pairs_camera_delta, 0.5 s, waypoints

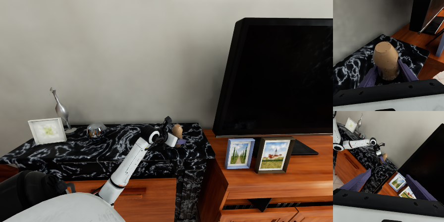R 289 181 171, -34 -13 93, 79 -58 21, 128. L 72 165 660, 54 27 80, 74 29 -60, 67. Camera 470, 0 -90 -43

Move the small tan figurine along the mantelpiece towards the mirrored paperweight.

R: position x=+0 y=+0 z=+0 | L: position x=+0 y=-27 z=-13 grip=-19
